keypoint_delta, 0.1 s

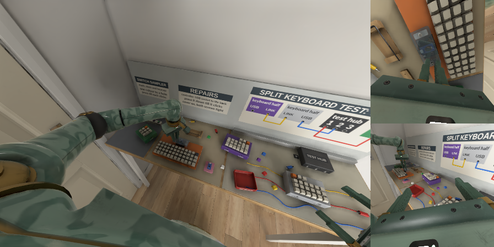R 452 434 79, -48 9 87, 84 -24 48, 110. L -55 548 405, 0 100 0, -82 0 -58, 13. Base. Head 21 47. Camera 599, 0 73 68, 100 0 0

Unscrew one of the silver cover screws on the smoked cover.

R500500500 L500500499494500515506500486 B500500500 E500500
